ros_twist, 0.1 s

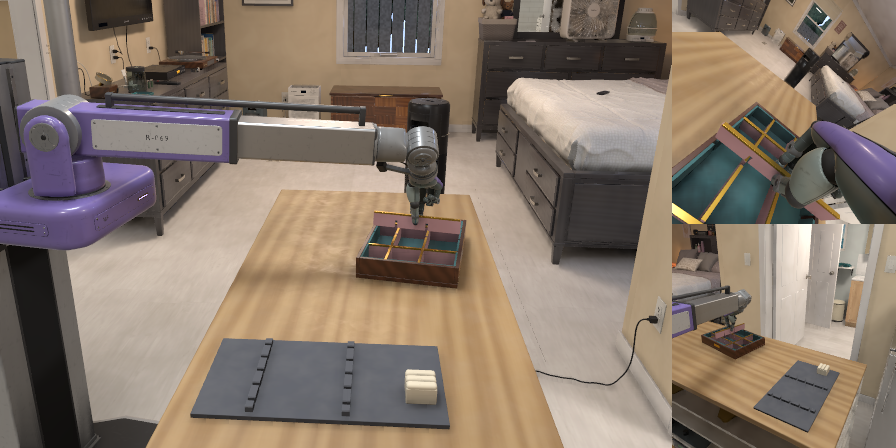R 746 315 97, -1 0 -100, 0 100 0, 1, tips 15 39 122, 23 55 121, 6 55 123, -8 29 64, -17 31 56. Base. Camera 894 -1112 618, -22 91 -35, 97 24 0

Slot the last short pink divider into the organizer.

twist: {linear: {x: 0.004, y: 0.000, z: -0.015}, angular: {x: 0.00, y: 0.00, z: 0.00}}
gripper: {position: 0.000}
thumb: {thumb_x: 0.000, thumb_y: 0.000, thumb_z: 0.000}
index: {index_x: 0.000, index_y: 0.000, index_z: 0.000}
middle: {middle_x: 0.000, middle_y: 0.000, middle_z: 0.000}
ring: {ring_x: 0.000, ring_y: 0.000, ring_z: 0.000}
little: {little_x: 0.000, little_y: 0.000, little_z: 0.000}
cmd_vel: {linear: {x: 0.000, y: 0.000}, angular: {z: 0.00}}
